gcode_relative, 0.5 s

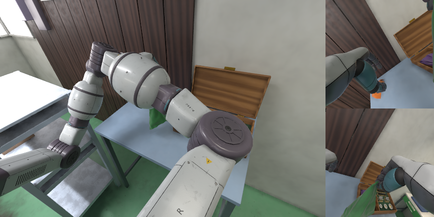R 809 97 1238, 40 -14 -91, 85 -31 42, 0, tips 20 51 153, 30 63 155, 7 64 153. L 891 284 1125, 37 -7 -93, -91 16 -38, 56, tips 21 -20 153, 30 -96 155, 5 -96 154. Base. Camera 289 -304 1554, 65 45 -61, 52 -85 -8

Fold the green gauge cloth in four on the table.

T2 G91 G1 X0.0 Y0.0 Z0.0 A0.0 B0.0 C0.0 S55.4
